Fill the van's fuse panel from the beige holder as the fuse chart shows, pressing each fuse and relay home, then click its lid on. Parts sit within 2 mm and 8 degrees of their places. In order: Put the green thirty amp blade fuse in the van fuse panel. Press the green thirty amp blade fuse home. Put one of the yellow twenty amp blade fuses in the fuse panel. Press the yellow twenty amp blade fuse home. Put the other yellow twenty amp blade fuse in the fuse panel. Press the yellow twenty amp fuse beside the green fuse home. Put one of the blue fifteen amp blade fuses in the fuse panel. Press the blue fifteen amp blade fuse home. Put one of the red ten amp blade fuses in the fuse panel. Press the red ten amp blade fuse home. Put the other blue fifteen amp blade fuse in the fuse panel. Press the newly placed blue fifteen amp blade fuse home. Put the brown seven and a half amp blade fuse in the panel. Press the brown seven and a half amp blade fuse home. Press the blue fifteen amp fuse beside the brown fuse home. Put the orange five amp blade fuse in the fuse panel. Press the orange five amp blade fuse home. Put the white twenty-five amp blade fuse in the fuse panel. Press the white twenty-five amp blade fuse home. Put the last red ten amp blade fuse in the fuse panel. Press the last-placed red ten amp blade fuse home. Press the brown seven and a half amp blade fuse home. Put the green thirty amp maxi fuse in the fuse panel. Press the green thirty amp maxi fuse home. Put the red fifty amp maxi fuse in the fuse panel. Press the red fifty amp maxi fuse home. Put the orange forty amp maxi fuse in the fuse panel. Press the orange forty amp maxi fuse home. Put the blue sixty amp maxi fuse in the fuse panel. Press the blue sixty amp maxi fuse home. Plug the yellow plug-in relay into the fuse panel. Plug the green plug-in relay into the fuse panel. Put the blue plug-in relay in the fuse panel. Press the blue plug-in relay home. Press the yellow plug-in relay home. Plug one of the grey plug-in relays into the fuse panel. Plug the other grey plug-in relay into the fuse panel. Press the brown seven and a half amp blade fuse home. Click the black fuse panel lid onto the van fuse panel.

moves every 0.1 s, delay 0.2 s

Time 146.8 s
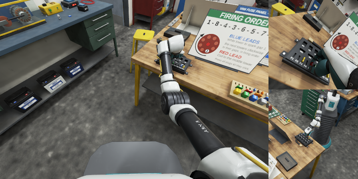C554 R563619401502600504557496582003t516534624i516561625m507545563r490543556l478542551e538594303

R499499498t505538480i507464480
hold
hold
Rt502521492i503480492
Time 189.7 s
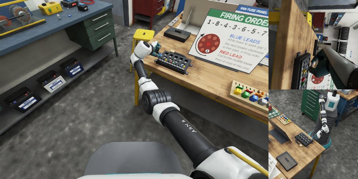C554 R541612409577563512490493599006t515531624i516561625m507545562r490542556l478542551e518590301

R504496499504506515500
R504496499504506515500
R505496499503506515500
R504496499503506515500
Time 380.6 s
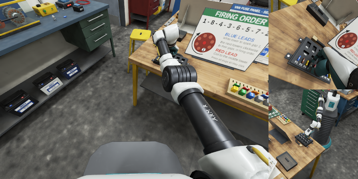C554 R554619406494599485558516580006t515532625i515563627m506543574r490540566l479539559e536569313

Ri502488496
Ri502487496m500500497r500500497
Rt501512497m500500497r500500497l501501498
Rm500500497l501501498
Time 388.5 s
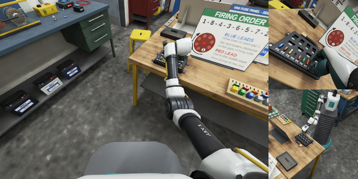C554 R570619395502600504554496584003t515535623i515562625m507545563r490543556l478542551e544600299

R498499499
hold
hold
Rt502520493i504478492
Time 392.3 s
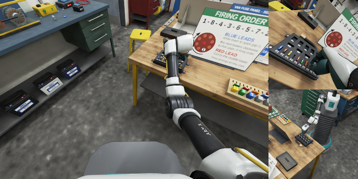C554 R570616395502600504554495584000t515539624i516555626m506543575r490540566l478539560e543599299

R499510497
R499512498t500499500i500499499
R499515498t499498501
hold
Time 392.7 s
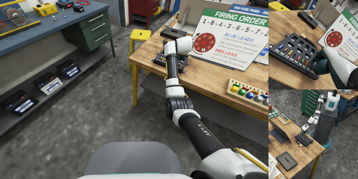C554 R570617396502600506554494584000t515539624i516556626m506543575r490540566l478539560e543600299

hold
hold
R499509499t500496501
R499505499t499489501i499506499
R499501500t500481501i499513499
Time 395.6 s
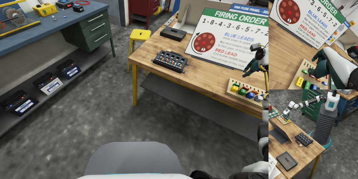C554 R653603353500600500557500582015t515526625i515568625m506543575r490540566l478539560e610585263

R546507475
R543508477
R538508479
R531509482
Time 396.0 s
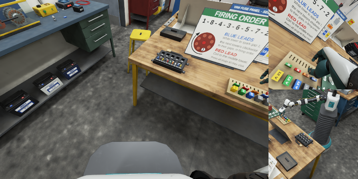C554 R673606343499600500557500582015t515526625i515568625m506543575r490540566l478539560e615577258

R524509486499501500500
R515509490
R507508493
R502505495
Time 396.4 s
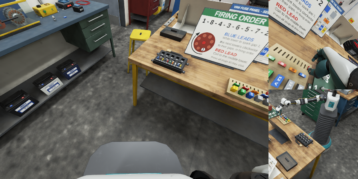C554 R687610336499600500558500582015t515526625i515568625m506543575r490540566l478539560e614574263

hold
hold
hold
hold
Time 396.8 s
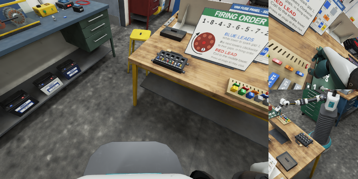C554 R689613335499600499558501581015t515526625i515568625m506543575r490540566l478539560e614574265

hold
hold
R496497498
hold
R496497497
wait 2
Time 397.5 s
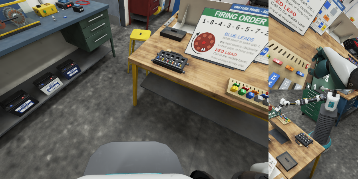C554 R689613335499600499558501581015t515526625i515568625m506543575r490540566l478539560e614574264

hold
R498507498501499499500
R498515498
R498520497
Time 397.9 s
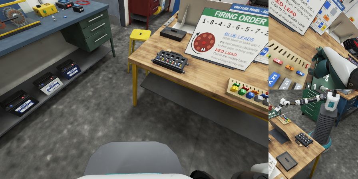C554 R689614335500600500558500582015t515526625i515568625m506543575r490540566l478539560e614575263

R498517498
R498513498
R497508498
R497503498
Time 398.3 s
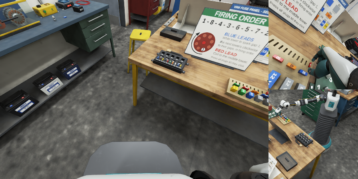C554 R689622335500600500557500582015t515526625i515568625m506543575r490540566l478539560e613577263

hold
Rt500506500i500495500
hold
Ri500495500
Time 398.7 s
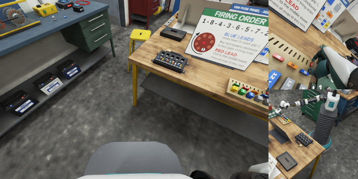C554 R689623335500600500557500582014t515526625i515568625m506543575r490540566l478539560e613578264

Rt500506500i500495500
Rt500506500i500499500
Rt500506500
Rt500506498i500494498m500500499r500500499l500500499
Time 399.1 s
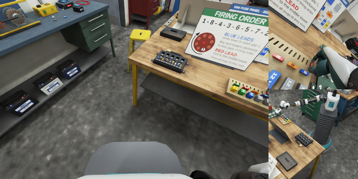C554 R689622335500600500557500582006t515532625i515564626m506543575r490540566l478539560e613577264

Rt501509497i502488497m500500497r500500497l501500497
Rt501513495i502484495
Rm500500497r500500497l501501497
Ri502487496m500500497r500500497l501501497
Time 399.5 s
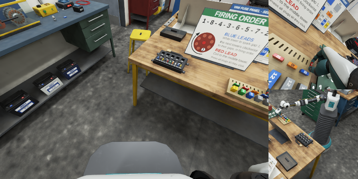C554 R689623335500600500557500582005t515533625i516562626m506543573r490540565l479539558e613578264

Rm500500497r500500497
Rm500500497r500500497l500500498
Rm500500497r500500497l500500498
R498498498
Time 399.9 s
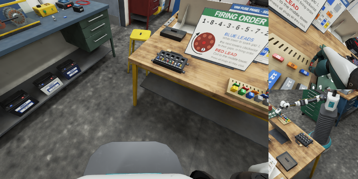C554 R689623335500600500557500582005t515533625i516562625m506544569r490540561l479540555e613578264

R498496498m500500497r500501497l500501498
R498494498
R497491498m500500497l500501498
R497489498
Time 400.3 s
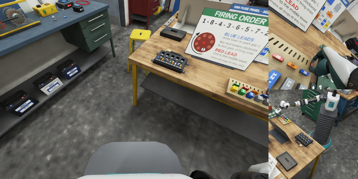C554 R689622335500600500557500582005t515533625i516562625m506544565r490541557l479541552e613577263

R497488498m500501498r500501499l500501499
R498484498
R498480498
R493476501t502513496r499502499
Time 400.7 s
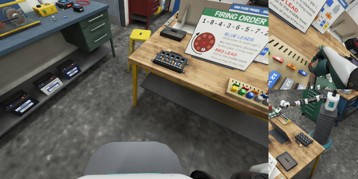C554 R689618335500600500557500582005t515533625i516562625m506544563r490542556l478542551e614576263

R482474506
R468476513
R457480519
R450485523
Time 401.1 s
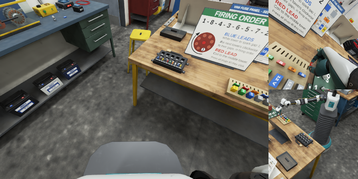C554 R683609338501600500557500582005t515533625i516562625m506545563r490543556l478542551e615576259

R447487525
R447489526501499500500
R447490526
R447492526
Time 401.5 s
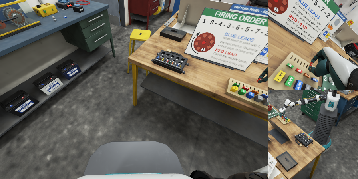C554 R663604348501600501557499582005t515533625i516562625m506545563r490543556l478542551e614581259

R447492526500499500500
R448493526
R448494525
R447495526501499500500
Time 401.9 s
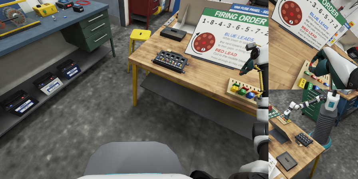C554 R645602357501600501556499583005t515533625i516562625m506545563r490543556l478542551e607588266

R447496526
R447496526
R448497525500499500500
R448498526
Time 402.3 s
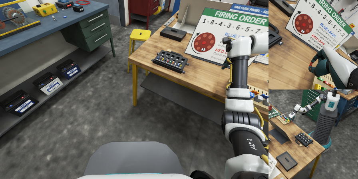C554 R621601369501600502556498583005t515533625i516562625m506545563r490543556l478542551e587596284

R447499526500499499500
R447499526
R447500526501499499500
R448501526
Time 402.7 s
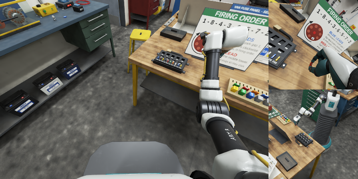C554 R603601379502600502555498584005t515533625i516562625m506545563r490543556l478542551e573598292

R448502526
R448503526
R448504526501499500500
R449505525
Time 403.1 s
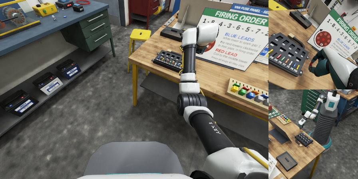C554 R583602389502600503554497584005t515533625i516562625m506545563r490543556l478542551e555596300

R453506522
R460507519
R467508516
R475508511
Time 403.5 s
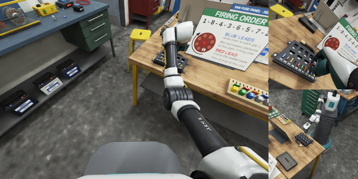C554 R562605400502600503553496584005t515533625i516562625m506545563r490543556l478542551e538589305

R483508507
R491506503
R496503501
R498499499
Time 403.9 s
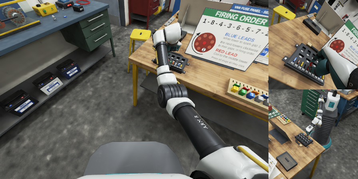C554 R554609404502600503554496584005t515533625i516562625m506545563r490543556l478542551e534587306

hold
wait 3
R500499499
R501499500
hold
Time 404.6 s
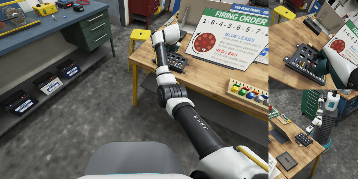C554 R554609404502600503553496584005t515533625i516562625m506545563r490543556l478542551e533587306

hold
hold
R498504498
R498511499
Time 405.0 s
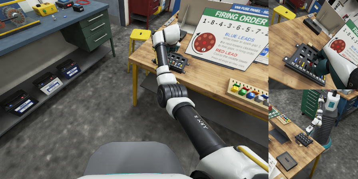C554 R555610405502600503553496584005t515533625i516562625m506545563r490543556l478542551e534587306

R498514499
R498512499
R499509499500501500500
R499507499
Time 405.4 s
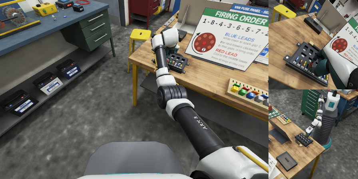C554 R554615405502600503553496584005t515533625i516562625m506545563r490543556l478542551e533589305

R499502499
hold
hold
R499499499t502516495i502484495
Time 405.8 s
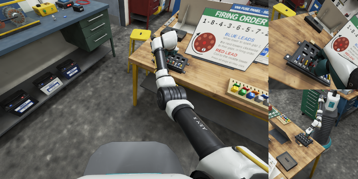C554 R554617405502600503554496584005t515533625i516562625m506545563r490543556l478542551e533589305

R499501499t502519493i503481493
R499502499t502520493i503480493
R499502499t502521492
Rt502520493
hold
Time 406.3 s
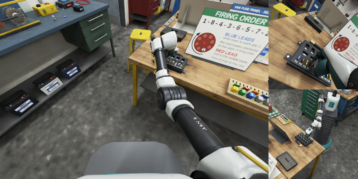C554 R554618405502600503554496584004t515534624i515562625m506545563r490543556l478542551e533590305

hold
R499501499t504530487i506469486r500500501
R499502498t505538480i508461479
R499503498t506539479i509461478
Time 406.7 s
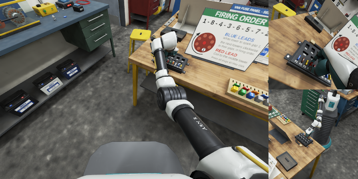C554 R554618405502600503554496584004t515534624i515562626m506545563r490543556l478542551e533590305

R499503498
Ri509461477r500500499
hold
hold
R499504498
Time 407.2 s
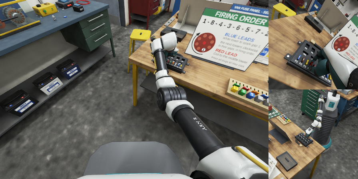C554 R554619405502600504554496584003t515535624i515562625m506545563r490543556l478542551e534590305

R498505498
R498506498
R498506498
hold
R499506498
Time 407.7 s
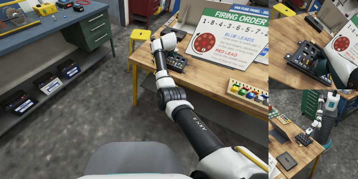C554 R554619405502600504554495584003t515535624i515562625m506545563r490543556l478542551e534590305

hold
hold
R499507498
R499508498
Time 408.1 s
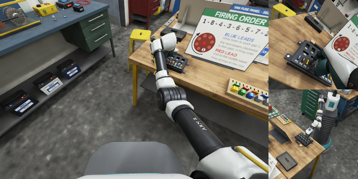C554 R554619405502600504554495584003t515535624i515562625m506545563r490543556l478542551e534590305

R499509498
R498510498
hold
hold
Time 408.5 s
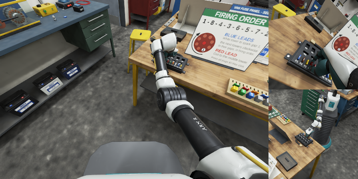C554 R554619406502600504554495584003t515535624i515562625m506545563r490543556l478542551e534590305

hold
R499510498
R499511497
R499512497
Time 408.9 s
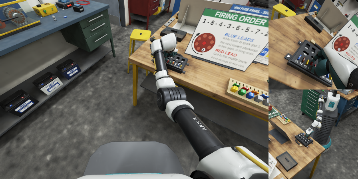C554 R554619406502600504554495584003t515535624i515562625m506545563r490543556l478542551e534590305

hold
R499512498t505537481
hold
Rt505538479i508460478
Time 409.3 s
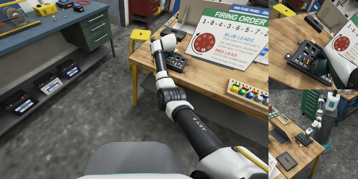C554 R554620406502600505554495584003t515536624i515562625m506545563r490543556l478542551e534591305

hold
hold
R499508498
R498505498
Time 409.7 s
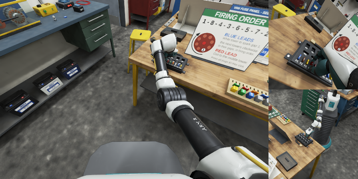C554 R554620406502600505554495584003t515536624i516563625m506545563r490543556l478542551e534591305

R498502499
R498499499
hold
R499499499
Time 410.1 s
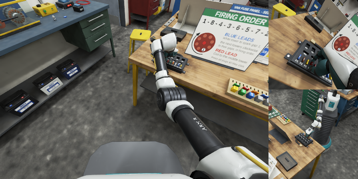C554 R554619405502600504554496584003t515536624i516563625m506545563r490543556l478542551e534590305

hold
hold
Rt502521492i503478492
Rt500499500i500499500
Rt500498500i500502500
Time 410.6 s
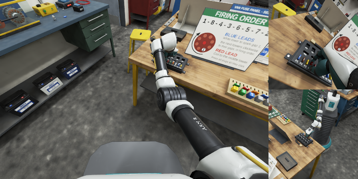C554 R554619405502600503554496584003t515536624i516563625m506545563r490543556l478542551e533590305

Rt500496500i500504500
Rt500493500i500505500m500500502r500499502l500499501
Rt500492500m500497504r500497503l501497503
Ri500500499m500498508r500499505l500499504
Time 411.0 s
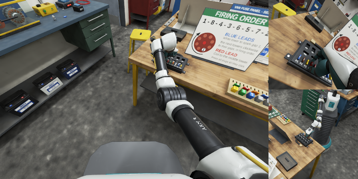C554 R554619405502600503554496584007t515533624i515566626m506545563r490543556l478542551e533590304

Ri500498500m500499507r500499503l500499503
R499497498t500500501i500498500m500501505r500500502l501500506
R499494498m500501504r500499505
R499491499m500500502
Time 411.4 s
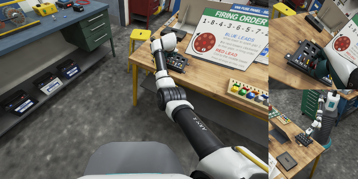C554 R554620405502600503554496584015t515525624i515568625m506542570r490541560l478540554e533590304

R498487500501500499500t501501500m500501502r500500504
R498488500
R499492500501500499500t500501500r500500501
R500495499
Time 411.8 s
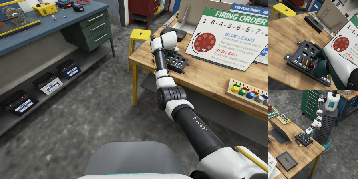C554 R554617405502600503554496584014t515526625i515567626m506543573r490540565l479540559e533589305

hold
hold
R499499499
Rt500506500i500494500
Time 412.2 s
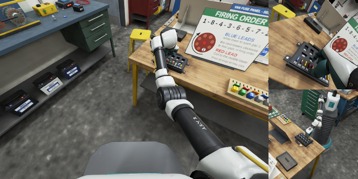C554 R554615405503600504554495584013t515527625i515567626m506544574r490540566l479540559e533589305

hold
Rt500506500i500494500
Rt500506500i501494500
Rt500506500i501494500
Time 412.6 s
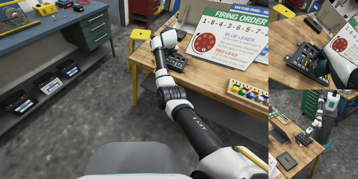C554 R554615405503600504554495584006t515532625i515562626m506544574r490540566l479540559e533589305

Rt501511496i502489496m500500499r500500499l500500499
Rt500502499i500497499m499500500r500499500l500499500
Ri500501500m500500501r500500501
Rm500500501r500500501
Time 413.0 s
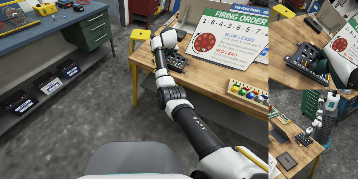C554 R554615405503600504554495584000t516541623i517553624m506544574r490540566l479540559e533589305

Rt500499501
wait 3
R499500499
R499502499
R499505498
R499506498
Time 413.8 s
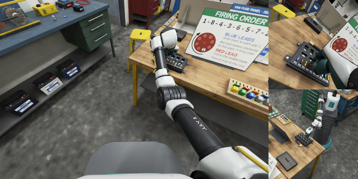C554 R554615405503600504554495584000t515538625i517555625m506544575r490540566l479539559e533589305

R499507498
R499510498i499501501
R499513497
R499516497
